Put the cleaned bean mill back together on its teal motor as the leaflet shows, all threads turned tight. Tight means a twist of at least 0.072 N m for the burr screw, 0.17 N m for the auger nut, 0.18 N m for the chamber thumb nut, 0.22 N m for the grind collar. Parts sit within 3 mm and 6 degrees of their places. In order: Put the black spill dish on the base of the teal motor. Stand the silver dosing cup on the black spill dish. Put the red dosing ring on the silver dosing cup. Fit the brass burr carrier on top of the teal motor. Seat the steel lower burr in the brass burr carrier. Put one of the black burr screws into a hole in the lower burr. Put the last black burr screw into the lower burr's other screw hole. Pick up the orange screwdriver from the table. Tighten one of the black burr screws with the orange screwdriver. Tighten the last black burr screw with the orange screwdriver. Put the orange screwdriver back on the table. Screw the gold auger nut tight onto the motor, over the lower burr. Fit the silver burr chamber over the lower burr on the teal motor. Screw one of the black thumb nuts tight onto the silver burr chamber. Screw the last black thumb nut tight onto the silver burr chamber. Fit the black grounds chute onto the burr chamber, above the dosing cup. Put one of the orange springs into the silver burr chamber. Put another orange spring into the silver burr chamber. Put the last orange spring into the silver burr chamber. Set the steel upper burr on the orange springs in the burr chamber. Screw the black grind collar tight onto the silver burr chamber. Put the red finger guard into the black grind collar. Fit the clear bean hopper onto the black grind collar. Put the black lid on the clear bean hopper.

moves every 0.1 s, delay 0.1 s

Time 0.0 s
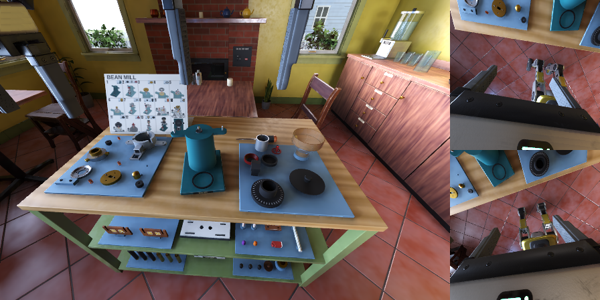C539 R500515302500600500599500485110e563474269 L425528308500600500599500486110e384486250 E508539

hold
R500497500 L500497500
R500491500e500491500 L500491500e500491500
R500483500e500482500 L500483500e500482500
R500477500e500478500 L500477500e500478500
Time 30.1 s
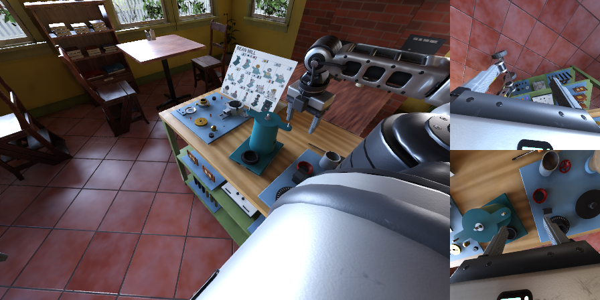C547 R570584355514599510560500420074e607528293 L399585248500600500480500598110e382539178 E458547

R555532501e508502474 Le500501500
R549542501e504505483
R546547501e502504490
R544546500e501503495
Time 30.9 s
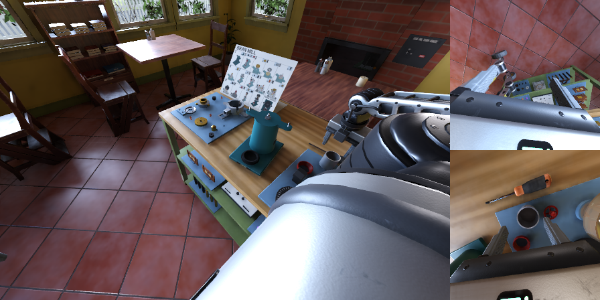C547 R605614355514598510560500420074e609531284 L399584248500600500480500598110e382539178 E458547

hold
hold
hold
hold
hold
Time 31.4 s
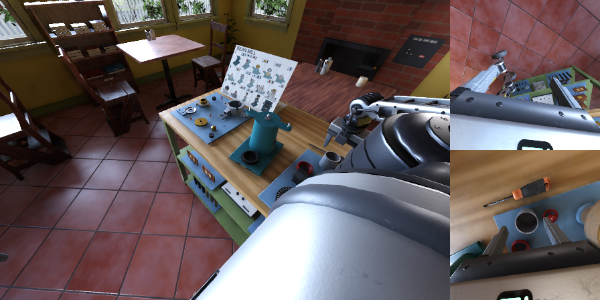C547 R605614355514598511560500420074e610532284 L399585248500600500480500598110e382540178 E458547

R499500501
hold
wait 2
R500511498
R501521497
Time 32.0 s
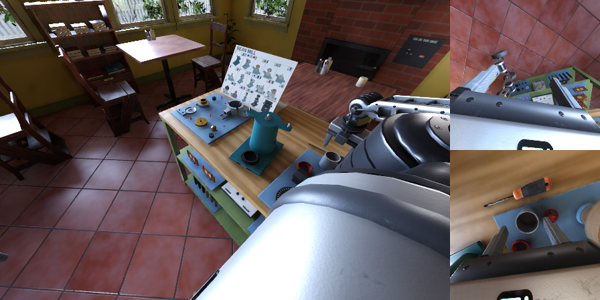C547 R605616355514598511560500420074e609532285 L399585248500600500480500598110e382540179 E458547

R501523498
R501520500
R500513500
R500505500500500500471
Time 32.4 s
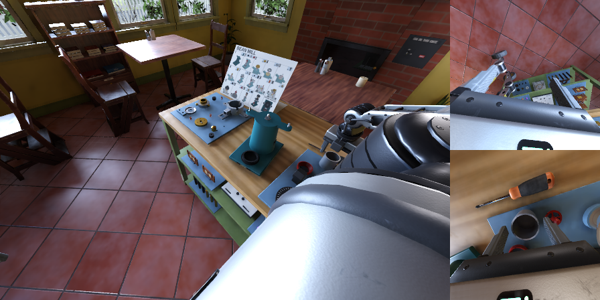C547 R606625354514598510560500420074e608533288 L399585248500600500480500598110e382540178 E458547

hold
hold
hold
R500500500
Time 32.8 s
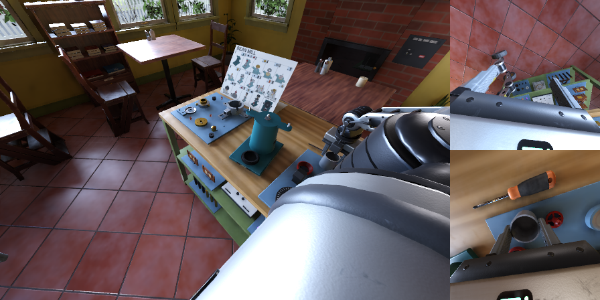C547 R606625355514598510560500420054e608533289 L399585248500600500480500598110e382540178 E458547

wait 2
R500493500e501503496
R498485500
R491473500
R483462499
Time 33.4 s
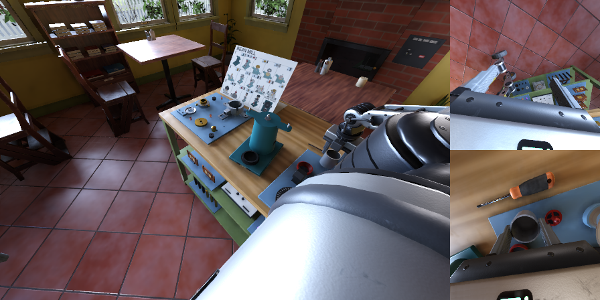C547 R604619355514598511560500420054e609532286 L399585248500600500480500598110e382540178 E458547

R472455500e503493491
R464454500e501497497
R460453500e500497502
R459452500e498496509
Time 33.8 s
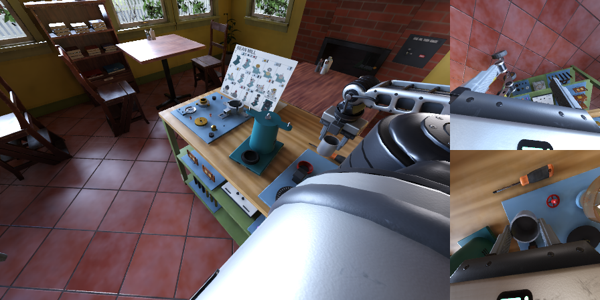C547 R587595354515598511560500420054e610529284 L399584248500600500480500598110e382539178 E458547

R459453500e496499515
R458454501
R455457501
R451464500
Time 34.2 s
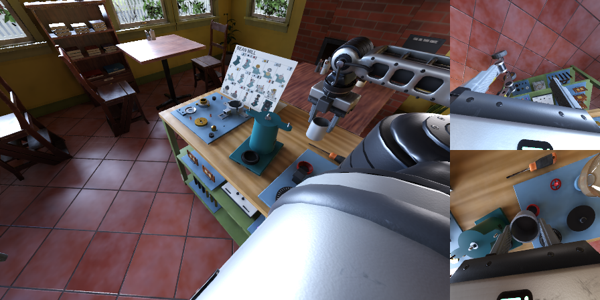C547 R568576355514598511560500420054e607528292 L399585248500600500480500598110e382540179 E458547

R445477500
R441491500
R442507500
R446521500
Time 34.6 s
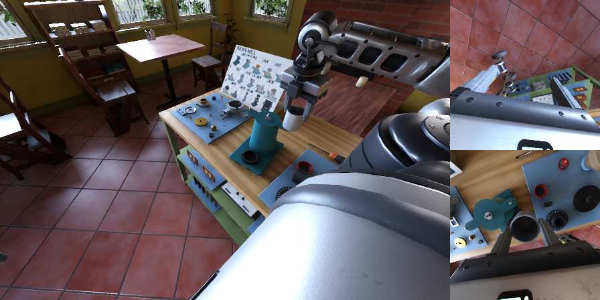C547 R546573355515598510560500420054e598527310 L399585248500600500480500598110e382540178 E458547

R456537500
R466549500
R471554500
R472555500
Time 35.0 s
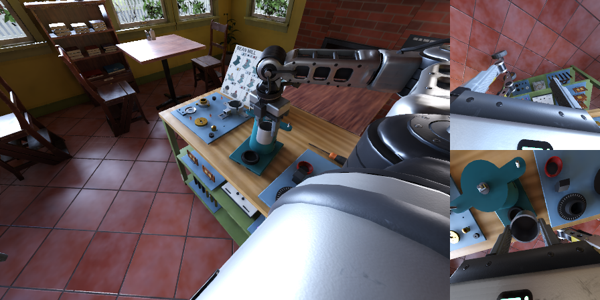C547 R528596354515598510560499420054e587528322 L399585248500600500480500598110e382540178 E458547

R474554502
R478550505e472510520
R493534514
R508517521
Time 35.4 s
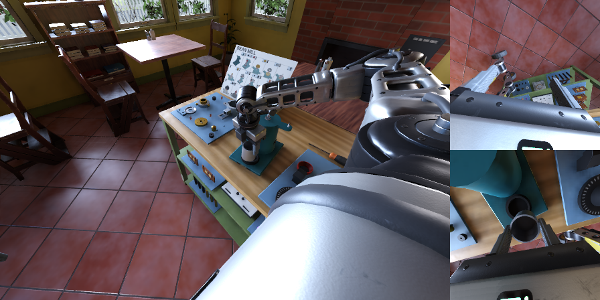C547 R521613357515598510560499420054e577533330 L399585248500600500480500598110e382540178 E458547

R510506515
hold
R501499501
hold
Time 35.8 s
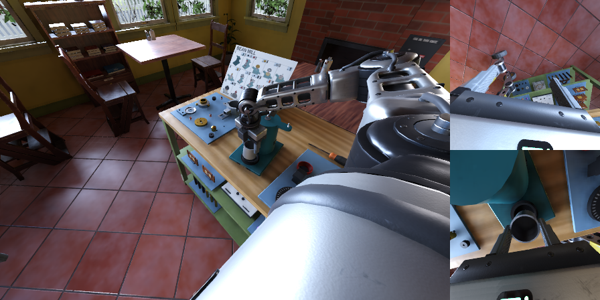C547 R524615361514598510560500420054e577533330 L399585248500600500480500598110e382540178 E458547

hold
hold
R503503504
R506505508
R505505506
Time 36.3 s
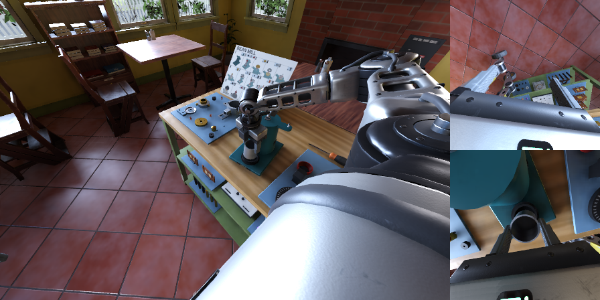C547 R525616363514598510560500420054e577533330 L399585248500600500480500598110e382540178 E458547

R501504502
R499507499
R500511500
R500508500
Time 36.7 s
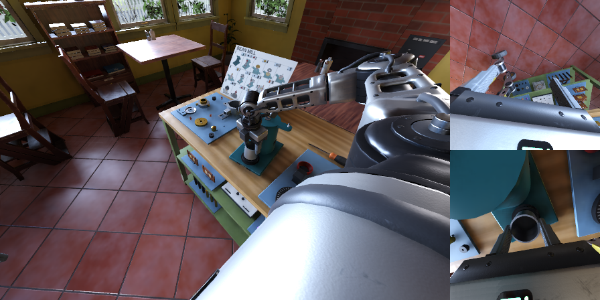C547 R525620363514598510560500420054e576534330 L399585248500600500480500598110e382540178 E458547

hold
hold
hold
R501502500
R501504500
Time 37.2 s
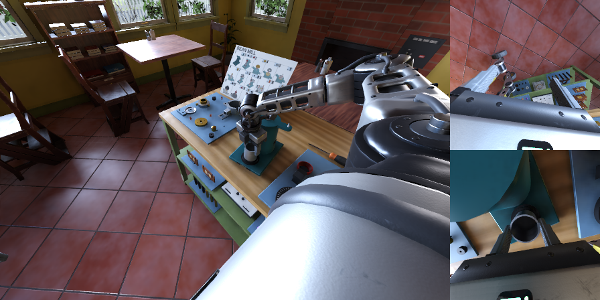C547 R525621363514598510560500420054e576534330 L399585248500600500480500598110e382540178 E458547

R500503500
R499502500500500500512
R500501500
hold
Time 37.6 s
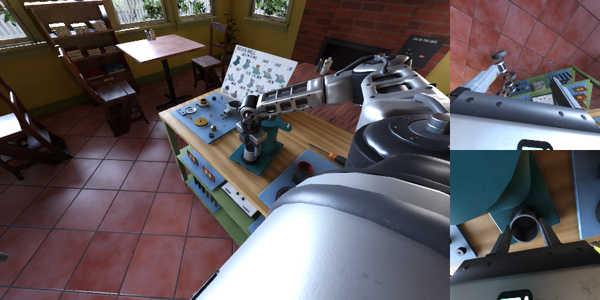C547 R525622363514598510560500420066e576535330 L399585248500600500480500598110e382540178 E458547

hold
hold
hold
R500486500
R498473498
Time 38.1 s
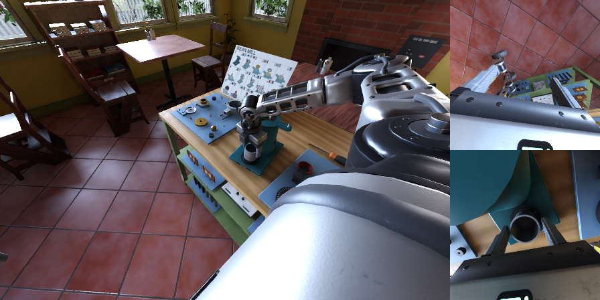C547 R525619363514598510560500420066e577534330 L399585248500600500480500598110e382540178 E458547

R491472488
R486475478
R499467478
R517456484500500500512
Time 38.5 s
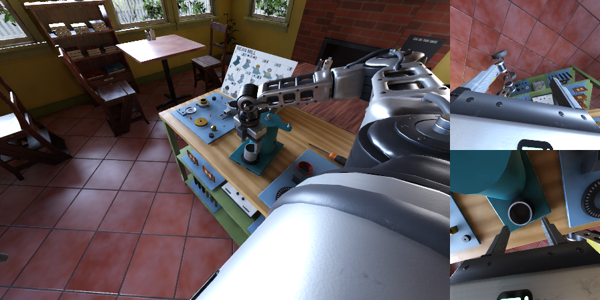C547 R524604355514598511560500420069e581531328 L399585248500600500480500598110e382540178 E458547

R529450490
R535451495
R543460497
R552472496e533498460
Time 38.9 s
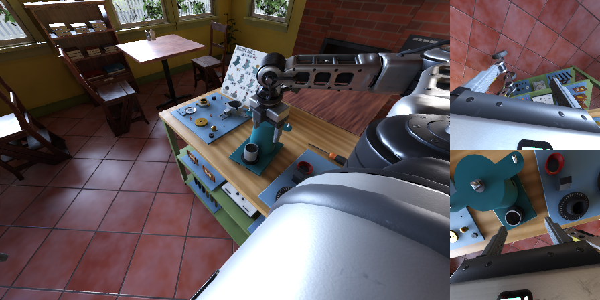C547 R541584353514598511560501420078e595527315 L399585248500600500480500598110e382540178 E458547

R558486495e533501454
R560499495e528502452
R556514496e521500457
R548527497
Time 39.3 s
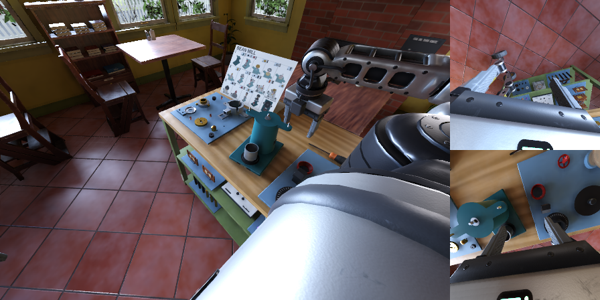C547 R563585351514599511560500420078e606527294 L399584248500600500480500598110e382540179 E458547

R535542497
R523554498e502500496
R518559499e499502505
R516557499e497502511
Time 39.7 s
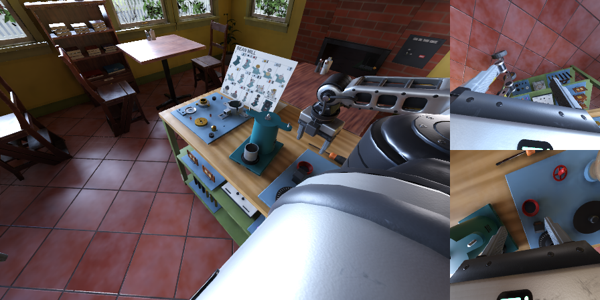C547 R575607350514598510560500420078e608527291 L399585248500600500480500598110e382540178 E458547

R514548498e497502512
R511536499e496502513
R506520499e497501508
Re499500503
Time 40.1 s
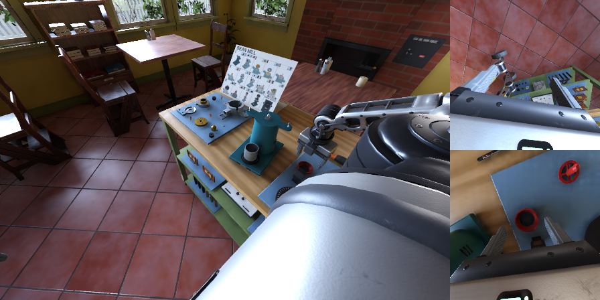C547 R580623349514598510560500420078e606527295 L399584248500600500480500598110e382540178 E458547

R500500500
hold
R500502501
R499511500
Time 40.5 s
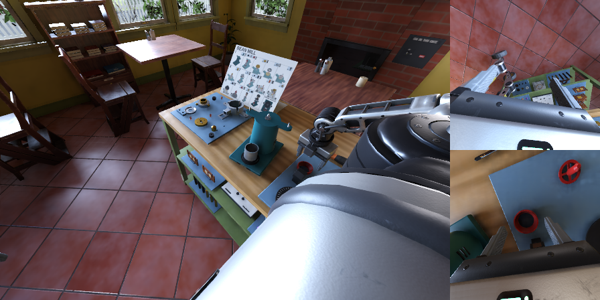C547 R580623349514598511560500420078e606527296 L399585248500600500480500598110e382540178 E458547

R499520499
R500522499
R501519499
R501512499e495499512
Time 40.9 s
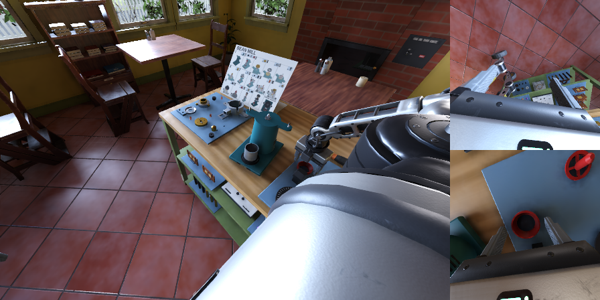C547 R580633349514598510560500420078e603528301 L399585248500600500480500598110e382540178 E458547

R500506500500500500471e496497509
Re498498505
hold
hold
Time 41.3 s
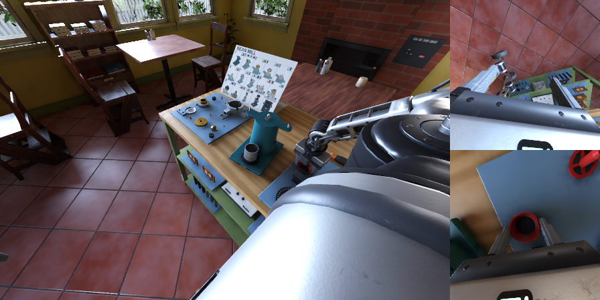C547 R580634349514598510560500420058e602527304 L399585248500600500480500598110e382540178 E458547

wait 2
R500493500
R499484500
R496471500
R491460500
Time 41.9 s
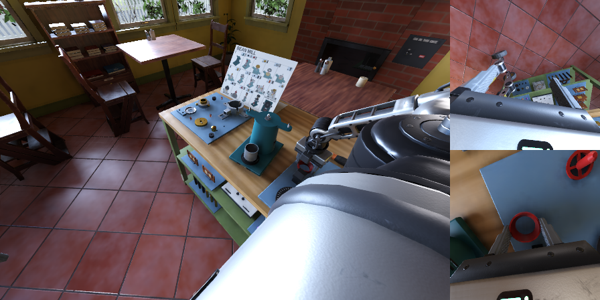C547 R579629349514598511560500420058e604526299 L399585248500600500480500598110e382540178 E458547

R486451501
R481445502e507496483
R479443502e505501487
R478443502e501502496
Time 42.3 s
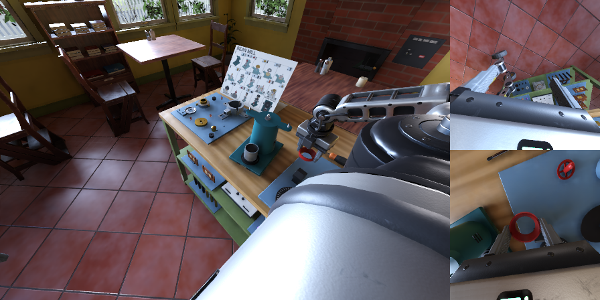C547 R571603350514598511560500420058e607524292 L399585248500600500480500598110e382540179 E458547

R474446502e498502505
R467453503
R455470505
R444488506
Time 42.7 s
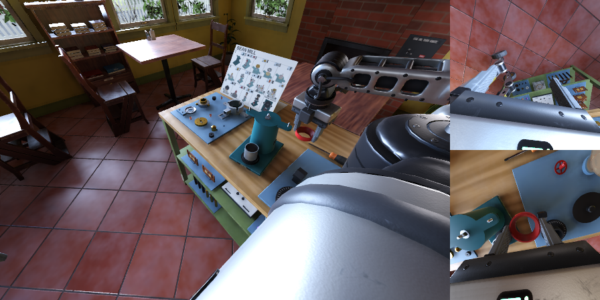C547 R560584351514598511560500420058e604524299 L399584248500600500480500598110e382540179 E458547

R442506506
R446521505
R453535504
R458543504
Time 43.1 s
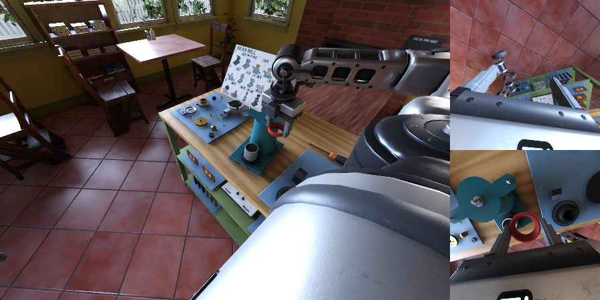C547 R534592353515598510560499420058e591528319 L399584248500600500480500598110e382540179 E458547

R463546505
R469543508
R487529516e482507513
R504514521e494500504
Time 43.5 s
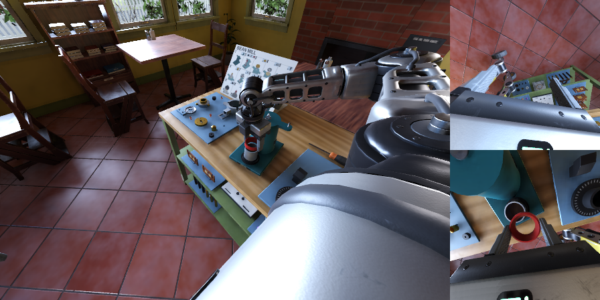C547 R522609357515598510560499420058e579533329 L399584248500600500480500598110e382540178 E458547

R508504515
hold
hold
hold
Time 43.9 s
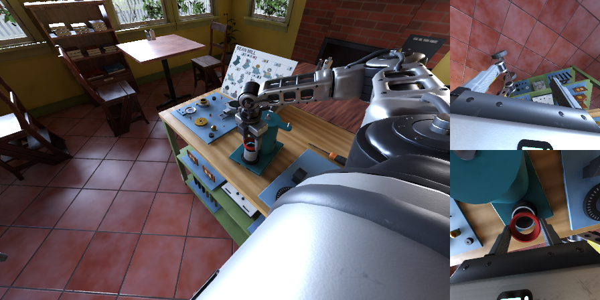C547 R523610361514598510560500420058e579533329 L399585248500600500480500598110e382540178 E458547

R503503505
R506506508
R505506505
R502504502
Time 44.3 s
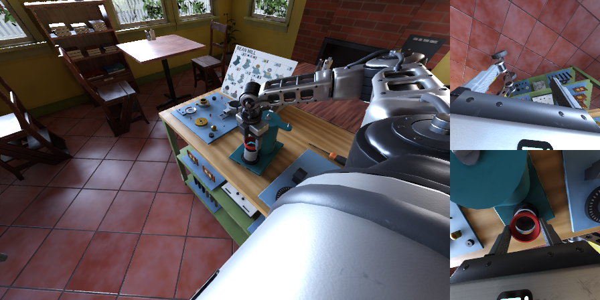C547 R525612363514598510560500420058e579533329 L399585248500600500480500598110e382540178 E458547

R500506500
R500509500
R500510500
R500509500
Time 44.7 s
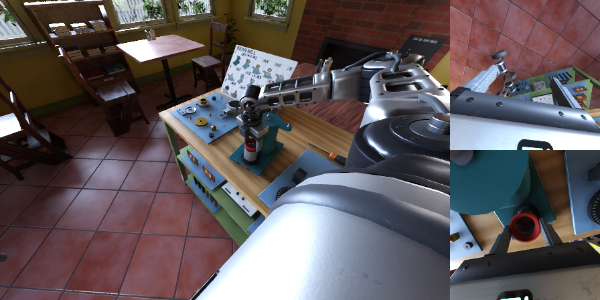C547 R525615363514598510560500420058e578534329 L399585248500600500480500598110e382540178 E458547

R500505500
hold
hold
R500500500500500500512
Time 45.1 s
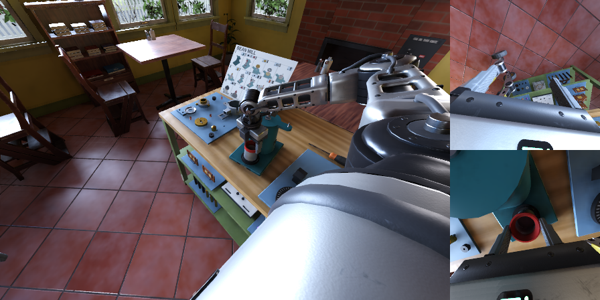C547 R525617363514598510560500420058e577534329 L399585248500600500480500598110e382540178 E458547

hold
hold
hold
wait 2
R499489500
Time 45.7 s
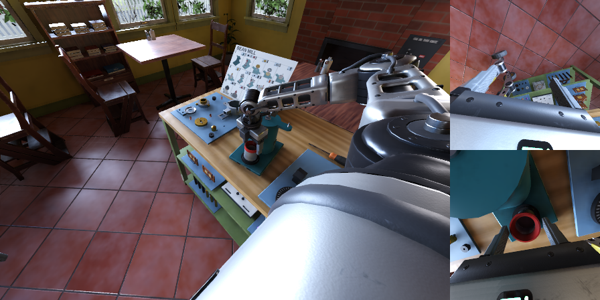C547 R525616363514598510560500420070e577534329 L399585248500600500480500598110e382540178 E458547

R498479498
R491477489
R482481484
R472488502498500502500
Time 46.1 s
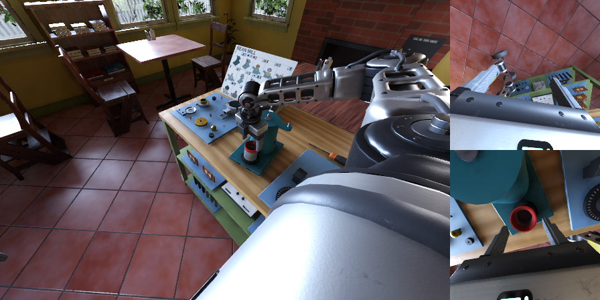C547 R519607359514599510560500420070e578533329 L399585248500600500480500598110e382540179 E458547

R466496526497500504518
R467502543496500505500
R472507548496500505500e462505516
R476519545496500506500
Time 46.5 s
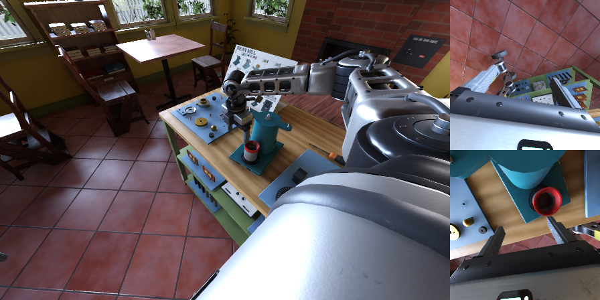C547 R507608375508600505559499420088e563535336 L399585248500600500480500598110e382540178 E458547

R480532539497500506500
R485535529498500504500
R490529520499500503500
R495517510
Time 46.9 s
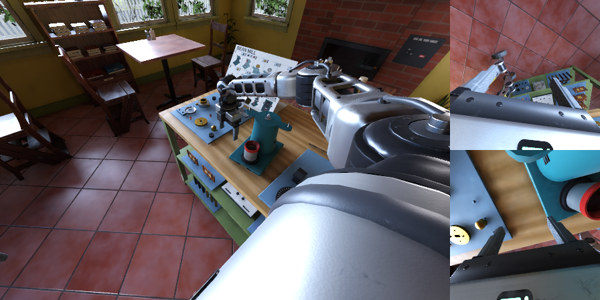C547 R500621388501600500559499420088e547543339 L399585248500600500480500598110e382540178 E458547

R500506503500500501500
hold
hold
B501500500
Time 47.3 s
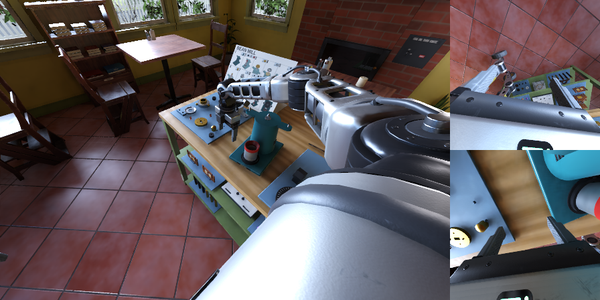C547 R500623389500600500559500420088e546544339 L399585248500600500480500598110e382540178 E458547

B508500500
B520500500
B534500500
B546500499
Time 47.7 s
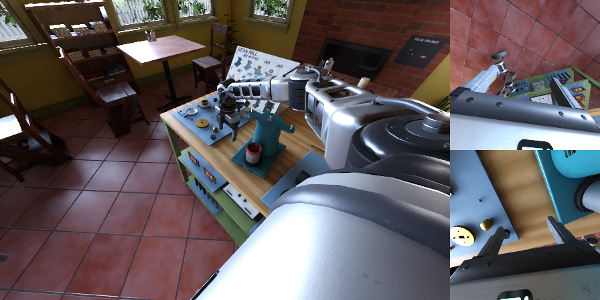C547 R500623389500600500559500420088e548544338 L399585248500600500480500598110e384540177 E458547

B554500499
B559500499
B560500499
B557500499
